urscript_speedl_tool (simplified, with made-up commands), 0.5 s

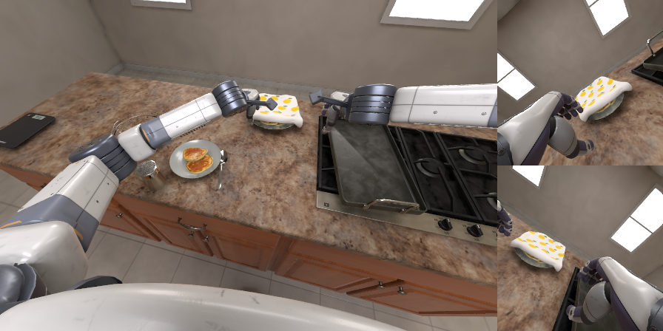R 241 375 475, -4 96 27, 23 -26 94, 56, tips 15 11 124, 21 82 125, 4 82 125, -12 82 121, -28 85 109. L 18 420 569, 14 95 27, -23 30 -93, 56, tips 15 -12 125, 21 -82 126, 4 -83 126, -13 -82 122, -27 -85 110. Base. Head 9 52. Camera 1506, 0 78 62, 100 0 0

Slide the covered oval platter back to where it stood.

right: speedl(in_tool([0.000, 0.000, 0.000, 0.00, 0.00, 0.00]), a=5)
right: rq_move(106)
right: set_thumb([0.000, 0.000, 0.000])
right: set_index([0.000, 0.000, 0.000])
right: set_middle([0.000, 0.000, 0.000])
right: set_ring([0.000, 0.000, 0.000])
right: set_little([0.000, 0.000, 0.000])
left: speedl(in_tool([-0.049, -0.016, -0.098, 0.15, 0.07, 0.02]), a=5)
left: rq_move(107)
left: set_thumb([0.000, 0.000, 0.000])
left: set_index([0.000, 0.000, 0.000])
left: set_middle([0.000, 0.000, 0.000])
left: set_ring([0.000, 0.000, 0.000])
left: set_little([0.000, 0.000, 0.000])
set_base([0.000, 0.000, 0.000])
set_head([0.00, 0.00])
